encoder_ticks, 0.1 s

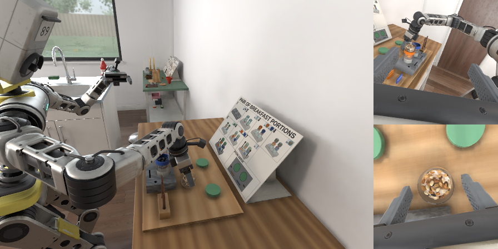R joints 86 61 -91 95 -105 75 52, 517 -342 58, 27 -8 -96, -26 -96 0, 78. L joints 41 41 -3 98 -50 89 -40, 409 183 312, -8 -99 -7, -99 7 8, 110. Torso joints 397. Base. Camera 226 -802 544, 47 77 -44, 86 -51 2
3030,2739,1010,3130,852,2906,2638,78,2513,2509,2018,3168,1485,3056,1592,110,397,0,0,2048

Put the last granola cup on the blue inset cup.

3011,2733,1005,3120,840,2884,2640,78,2512,2509,2018,3168,1485,3056,1591,110,397,0,0,2048
